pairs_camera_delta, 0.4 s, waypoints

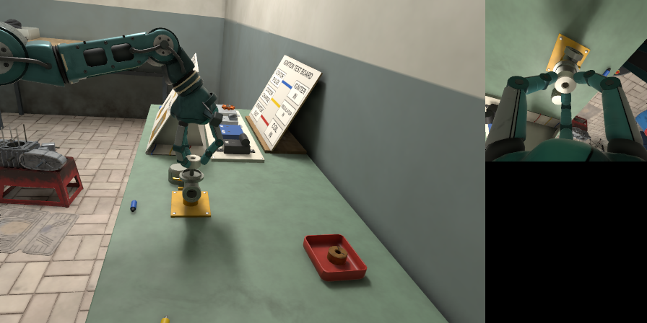R -112 -8 756, -10 90 42, -99 -6 -11, 31, tips 0 -25 151, 20 11 151, -21 12 151. Base. Camera 1234, 10 -91 -41

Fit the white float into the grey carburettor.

position x=-1 y=+9 z=+4 grip=-15 thumb thumb_x=+0 thumb_y=+10 thumb_z=-4 index index_x=-15 index_y=-5 index_z=-6 middle middle_x=+13 middle_y=-8 middle_z=-7
